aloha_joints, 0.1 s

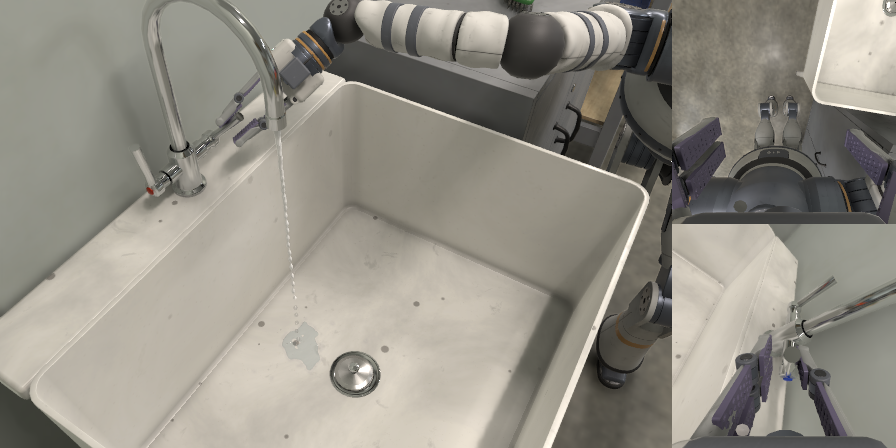R joints 138 18 -86 81 128 -62 -135, 459 -720 401, 72 -50 -49, -2 -71 70, 26. L joints 162 4 101 78 135 109 -93, 278 -32 526, 0 0 -100, 0 -100 0, 120. Torso joints 358. Camera 1073 -297 995, -61 -26 -75, -38 93 -1
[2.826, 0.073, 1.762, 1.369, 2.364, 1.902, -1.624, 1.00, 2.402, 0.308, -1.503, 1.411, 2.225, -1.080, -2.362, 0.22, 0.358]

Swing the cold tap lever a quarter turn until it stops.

[2.827, 0.072, 1.762, 1.364, 2.363, 1.904, -1.626, 1.00, 2.342, 0.289, -1.521, 1.433, 2.275, -1.125, -2.508, 0.20, 0.358]
